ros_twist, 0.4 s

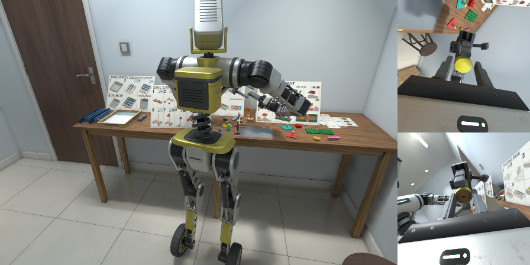R 470 -97 246, -1 91 42, 87 21 -45, 37. L 470 -89 252, 0 -91 -42, 50 -37 78, 52. Base. Camera -889 -400 643, 81 40 -44, 43 -90 -3

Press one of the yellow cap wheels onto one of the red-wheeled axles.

right_twist: {linear: {x: 0.000, y: 0.000, z: 0.000}, angular: {x: 0.00, y: 0.00, z: 0.00}}
right_gripper: {position: 0.027}
left_twist: {linear: {x: -0.001, y: -0.001, z: -0.001}, angular: {x: 0.00, y: 0.00, z: 0.00}}
left_gripper: {position: 0.012}
cmd_vel: {linear: {x: 0.000, y: 0.000}, angular: {z: 0.000}}
